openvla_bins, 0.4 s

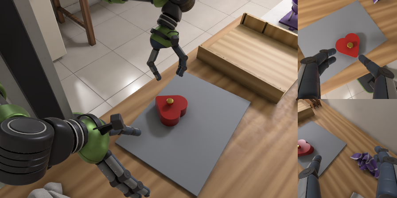R -25 127 519, 71 47 53, 8 69 -72, 126, tips 0 -75 146, 12 74 147, -12 74 147. L 66 -84 805, 16 92 36, -95 24 -19, 55, tips 0 37 146, 12 -35 147, -12 -36 147. Camera 709, 0 -64 -77

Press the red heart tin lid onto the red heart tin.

128 128 128 128 128 128 255 128 128 128 128 128 128 128 128 128 126 110 144 102 128 114 113 128 128 128 128 128 128 128 128 128
